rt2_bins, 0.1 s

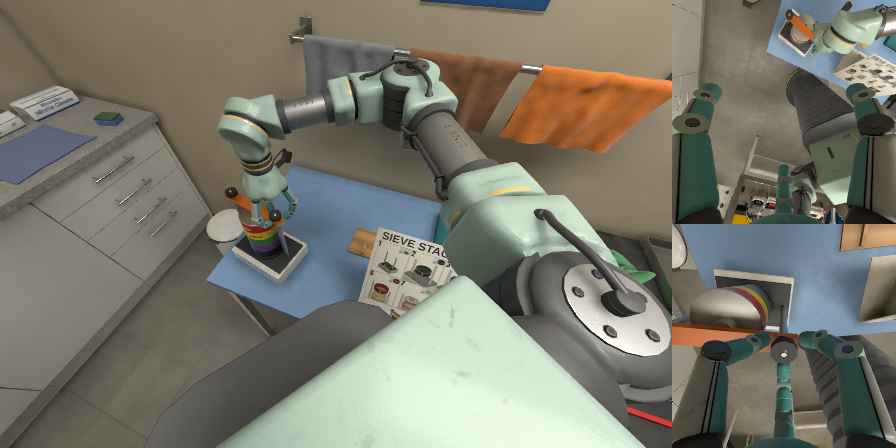R 502 -119 1065, -1 -1 -100, -100 -3 1, 37, tips 0 -27 147, 23 14 147, -23 13 147. L 478 69 1532, 0 0 -100, 0 -100 0, 142, tips 0 82 147, 71 -41 147, -71 -41 147. Base. Head -32 52. Camera 91 -41 1531, 52 -33 -79, -53 -85 0

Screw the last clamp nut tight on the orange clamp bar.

0 128 128 128 128 128 152 187 128 128 128 128 128 128 128 128 128 128 128 128 128 128 128 0 128 128 128 128 128 128 128 128 128 128 128 128 128 128
